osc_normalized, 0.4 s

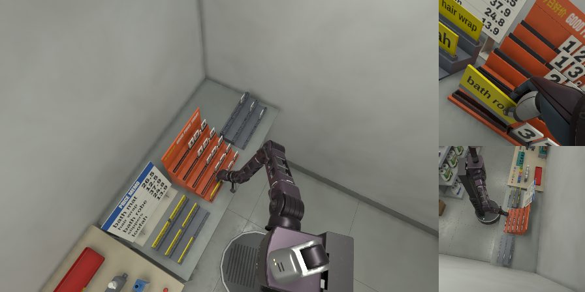R 359 -375 91, 14 9 -99, 96 -26 11, 0, tips 12 32 105, 20 45 105, 5 45 105, -9 36 47, -18 35 43. Base. Camera 240 72 1483, 11 -43 -90, -97 -24 -1

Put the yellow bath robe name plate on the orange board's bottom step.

[0.005, -0.002, -0.060, 0.006, 0.037, 0.007, 1.00, 0.000, 0.000, 0.000, 0.000, 0.000, 0.000, 0.000, 0.000, 0.000, 0.000, 0.000, 0.000, 0.000, 0.000, 0.000, 0.000, 0.000, 0.000]
